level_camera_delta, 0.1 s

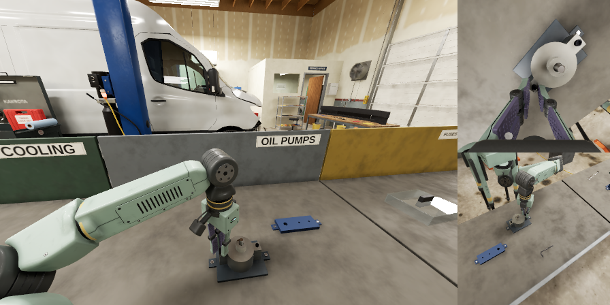R -21 395 306, 0 100 0, 76 0 -65, 15. Base. Camera 465, 0 35 94, 100 0 0

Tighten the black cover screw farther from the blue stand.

R503499500500443500500 B500500500
